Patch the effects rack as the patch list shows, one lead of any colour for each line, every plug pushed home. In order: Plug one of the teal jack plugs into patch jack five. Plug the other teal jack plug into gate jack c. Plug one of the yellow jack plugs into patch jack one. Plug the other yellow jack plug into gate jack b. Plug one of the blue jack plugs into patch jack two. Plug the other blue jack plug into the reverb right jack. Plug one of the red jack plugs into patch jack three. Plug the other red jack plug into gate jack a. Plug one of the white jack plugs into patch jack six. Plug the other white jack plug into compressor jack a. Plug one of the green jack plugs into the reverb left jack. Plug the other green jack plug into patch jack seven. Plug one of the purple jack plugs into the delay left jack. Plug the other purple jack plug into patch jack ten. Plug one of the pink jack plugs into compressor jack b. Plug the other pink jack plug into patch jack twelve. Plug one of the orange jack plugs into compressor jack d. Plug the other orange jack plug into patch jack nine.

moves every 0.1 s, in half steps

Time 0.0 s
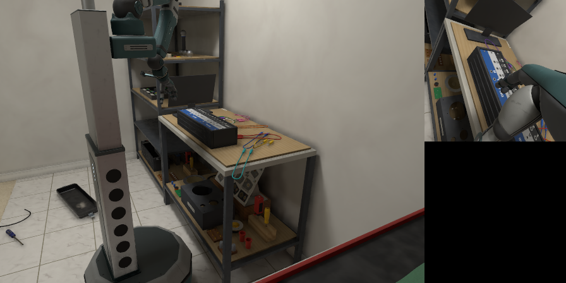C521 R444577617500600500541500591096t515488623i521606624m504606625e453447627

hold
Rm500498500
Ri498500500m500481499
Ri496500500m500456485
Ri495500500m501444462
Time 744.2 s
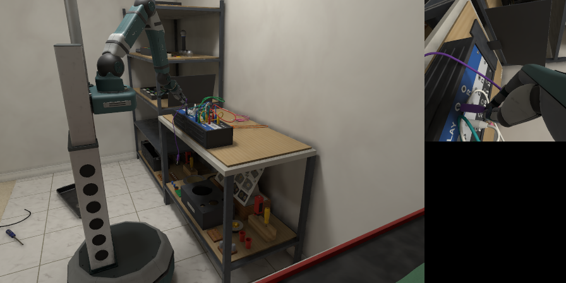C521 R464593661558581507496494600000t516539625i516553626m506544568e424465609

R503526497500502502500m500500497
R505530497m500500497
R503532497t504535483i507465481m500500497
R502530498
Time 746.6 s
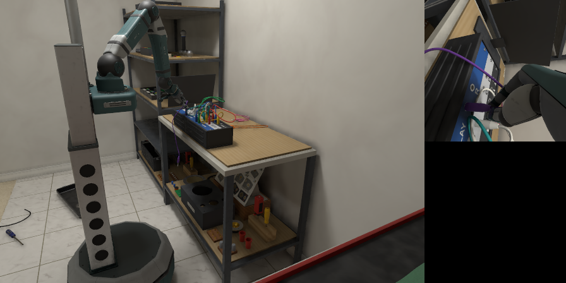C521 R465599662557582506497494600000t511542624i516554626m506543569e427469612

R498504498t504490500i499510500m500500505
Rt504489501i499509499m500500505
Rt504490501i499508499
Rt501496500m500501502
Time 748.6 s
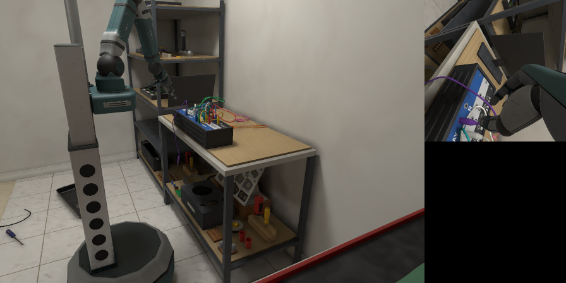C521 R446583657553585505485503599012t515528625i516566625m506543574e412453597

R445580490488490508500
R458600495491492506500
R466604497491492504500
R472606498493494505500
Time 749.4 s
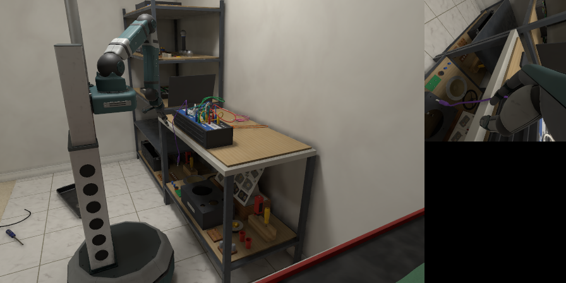C521 R434625656545589501479510597012t515528625i516566625m506543574e420483628

R488606510505508507500
R491606512507508508500
R491604514507506506500
R494602517509504504500
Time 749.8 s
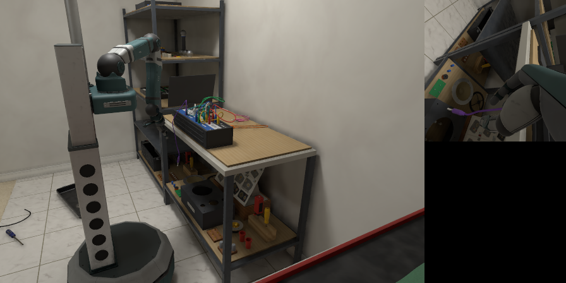C521 R432647659541591502484505599012t515528625i516566625m506543574e422505638

R498598520510502500500
R501592523511500498500
R503584523511500496500
R504576521511500496500
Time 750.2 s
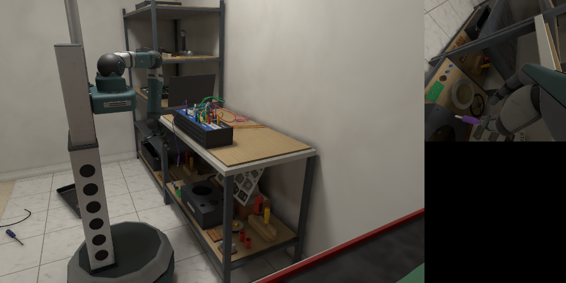C521 R433666664543590509485498599012t515528625i516566625m506543574e423527642

R502566519511500496500
R501542513
hold
hold
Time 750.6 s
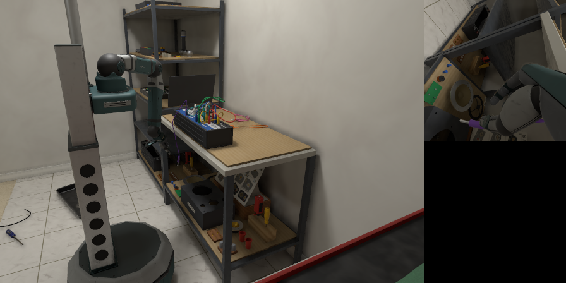C521 R434673666544589512485494599012t515528625i516566625m506543574e422538641

hold
R515514507498502500500
R532530515494504501500
R539536517492506500500
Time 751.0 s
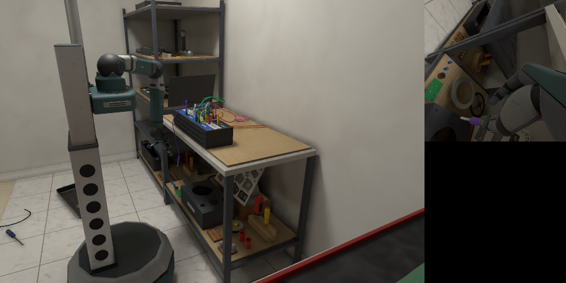C521 R437676667544589510486496599012t515528625i516566625m506543574e424540640

R537534516494506501500
R534532511496506501500
R533532507496506501500
R530528504498506500500
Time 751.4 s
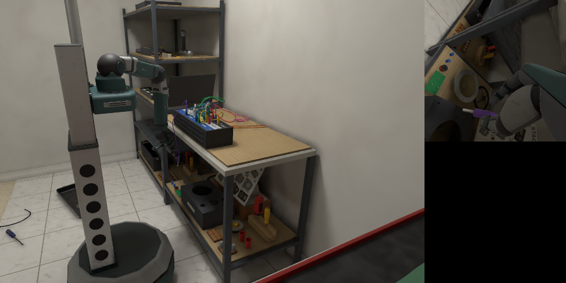C521 R445684670543590504490500600012t515528625i516566625m506543574e427545638

R524524503
R514514501500502500500
R506506499
hold
R500500500
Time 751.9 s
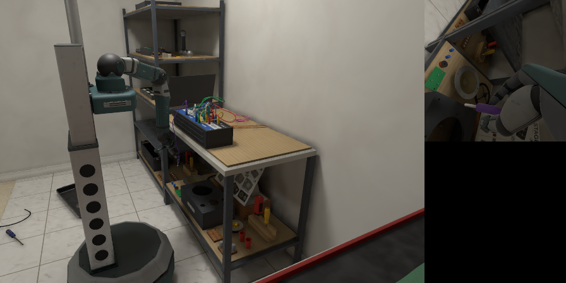C521 R447686670544590503492500600012t515528625i516566625m506543574e429549637

hold
hold
R502500500
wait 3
Rt500506500i499496500
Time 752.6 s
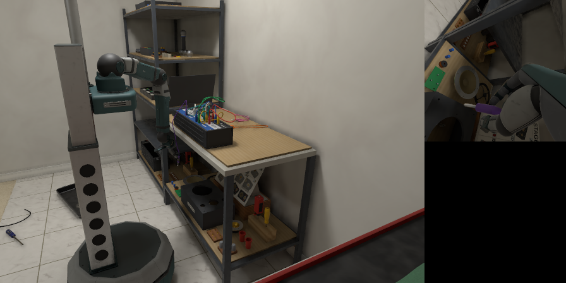C521 R447686670544590503492500600012t515528625i516566625m506543574e429549636

hold
Rt500506500i500496500
Rt500505500i500495500
Rt500505500
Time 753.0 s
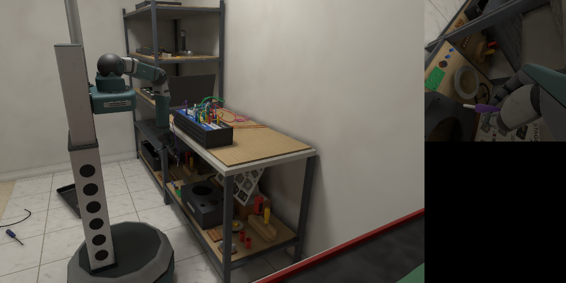C521 R447686670544590503492500600003t515534625i515561626m506543574e429549636

Rt500503500i500497500
Rt501508497i501492497m500500499
Rt502517493i503484493m500500497
Rt503523490i504478490
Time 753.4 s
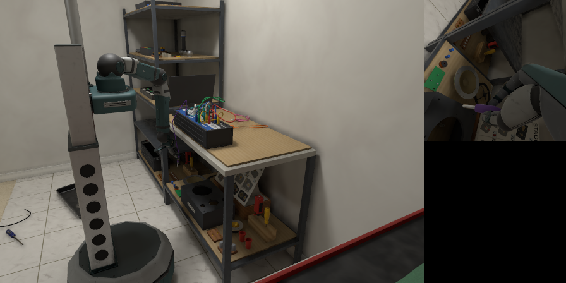C521 R447686670544590503492500600000t515536624i516559625m506543572e429549636

Rm500500497
Ri504480492m500500497
Rm500500497
Rm500500497
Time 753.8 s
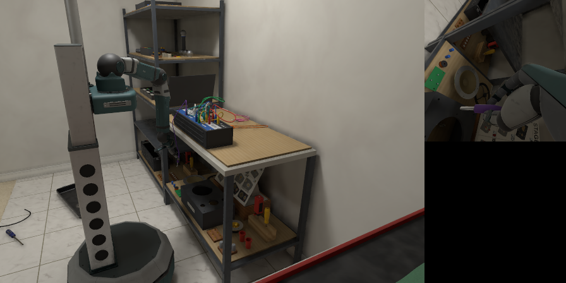C521 R447686670544590503492500600000t514537624i520559625m506543569e429549636

hold
Ri500479491m500500497
hold
hold
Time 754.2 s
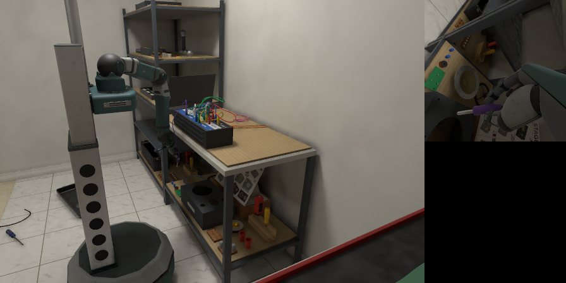C521 R447686670544590503492500600000t512537624i525556624m506544566e429549636

Ri495482492m500500497
hold
hold
Rt507522491i499480491m500501498
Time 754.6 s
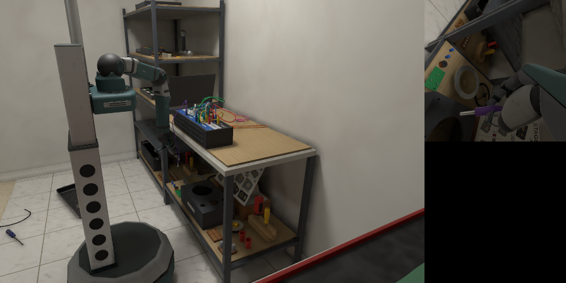C521 R447686670544590503492500600000t510537623i519558625m506544564e429549636

hold
hold
hold
hold
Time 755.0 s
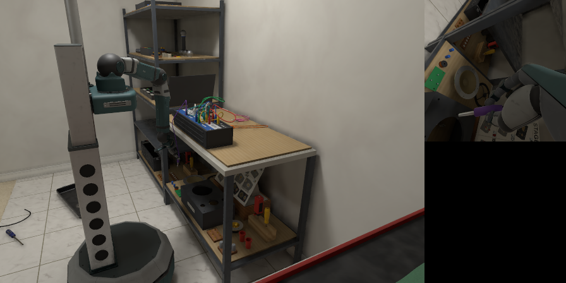C521 R447686670544590503492500600000t510537623i522556625m506545563e429549636

hold
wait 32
R489476494498498502500
R478452487493496503500
R470436485489492502500
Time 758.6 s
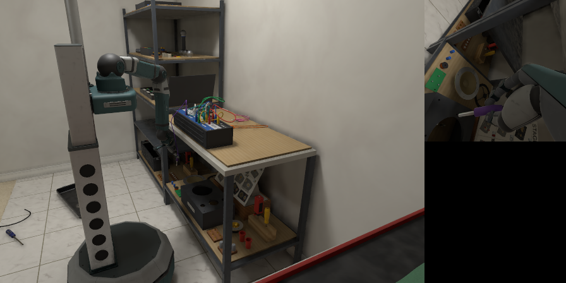C521 R446683669543590503491501600000t510537623i522556625m506545563e428544638

R468432485489492502500
R468424485489492502500
R471418484491492502500
R473410484494492501500
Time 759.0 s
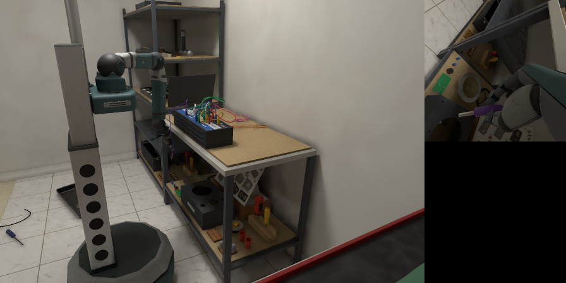C521 R439666666542591499485509598000t510537623i522556625m506545563e425526641

R478402487496494499500
R482398490500494498500
R486396491503494497500
R490394492503494497500
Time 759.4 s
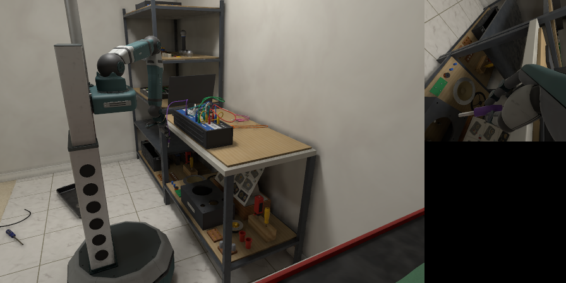C521 R435646663543590500480509598000t510537623i522556625m506545563e422506639

R493392492503496497500
R497390495503496497500
R501390496
R506388499500500498500
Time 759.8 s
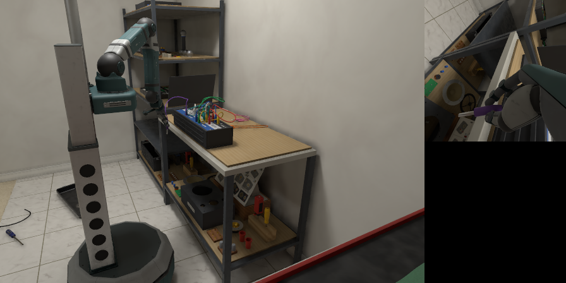C521 R433623662545589503478508597000t510537623i522556625m506545563e418484630

R512388503
R517388506502502498500
R521390507505502497500
R529394508509504494500
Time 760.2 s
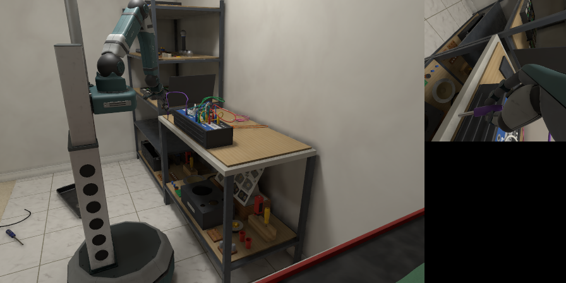C521 R436600663547588504479506598000t510537623i522556625m506545563e413464614

R534396511516506493500
R544400515523508489500
R553406520528508485500
R568426527525510487500
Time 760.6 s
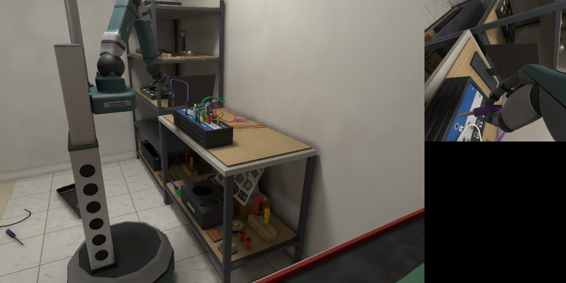C521 R443582666552584513483495598000t510537623i522556625m506545563e410454600

R582448538521514490500
R593476544511514494500
R597498545505514497500
R594516537502514498500
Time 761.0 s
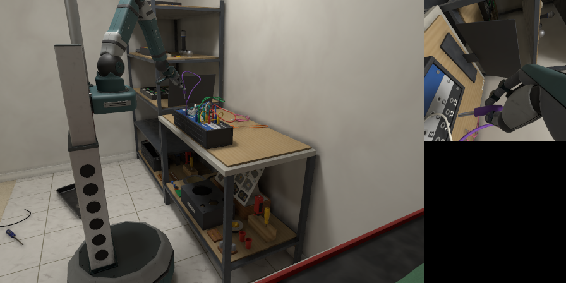C521 R462573676559579517492485599000t510537623i522556625m506545563e415456601

R589532525500512498500
R569550513500510498500
R548564504500508500500
R526570502
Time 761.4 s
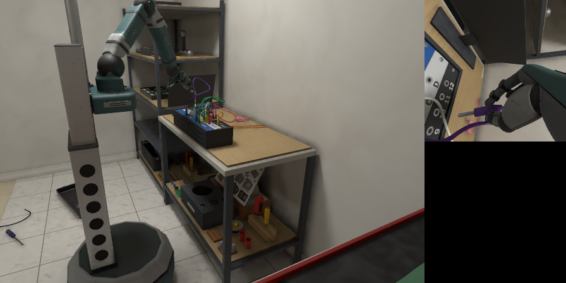C521 R477582679560579513500484599000t510537623i522556625m506545563e425465609

R514564503
R506540501
hold
hold
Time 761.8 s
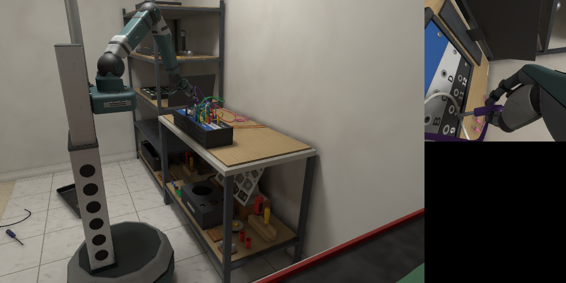C521 R479591680560579512501484599000t510537623i522556625m506545563e429471614

hold
hold
hold
hold
R500482500506502499500
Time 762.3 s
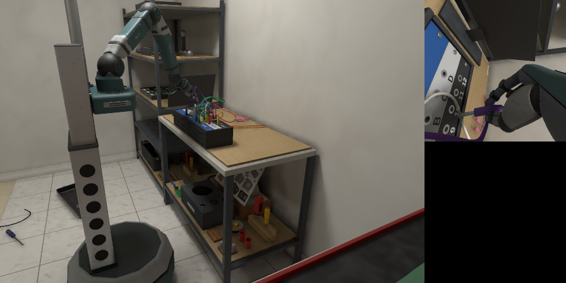C521 R479590680560579512501484599000t510537623i522556625m506545563e429471614

R500468500510504500500
R500472498518506500500
R501488496527508500500
R500506498527508500500
